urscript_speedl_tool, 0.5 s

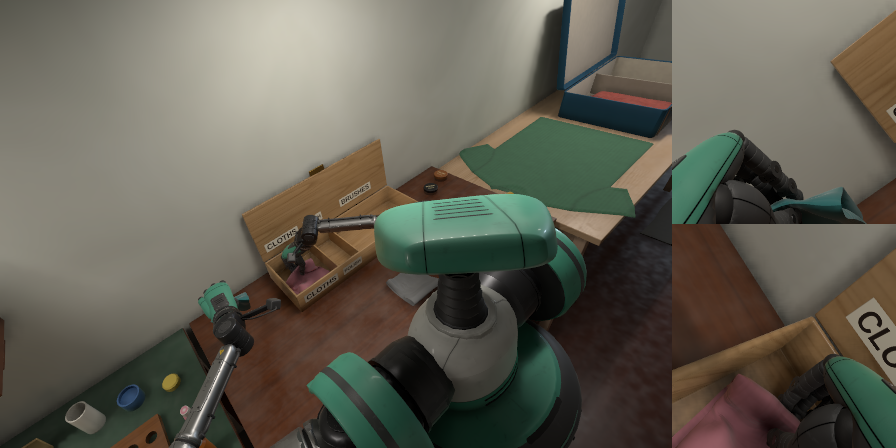R -257 858 771, 10 99 -5, -91 11 41, 5, tips 15 37 124, 21 57 126, 4 57 125, -12 55 121, -27 58 109. L -395 691 549, -32 81 49, 45 59 -67, 0, tips 15 -34 124, 24 -48 125, 3 -49 125, -13 -47 122, -28 -49 109. Base. Camera 1692, -10 65 75, 99 15 0

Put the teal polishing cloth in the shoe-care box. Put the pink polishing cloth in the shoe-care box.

speedl(in_tool([-0.019, 0.009, 0.000, -0.26, 0.01, 0.35]), a=5) # right
rq_move(212) # right
set_thumb([0.000, -0.010, 0.000]) # right
set_index([0.000, 0.007, -0.001]) # right
set_middle([0.000, 0.008, 0.000]) # right
set_ring([0.000, 0.014, 0.000]) # right
set_little([0.000, 0.009, 0.000]) # right
speedl(in_tool([0.000, 0.000, 0.000, 0.00, 0.00, 0.00]), a=5) # left
rq_move(255) # left
set_thumb([0.000, 0.000, 0.000]) # left
set_index([0.000, 0.000, 0.000]) # left
set_middle([0.000, 0.000, 0.000]) # left
set_ring([0.000, 0.000, 0.000]) # left
set_little([0.000, 0.000, 0.000]) # left
set_base([0.000, 0.000, 0.000])
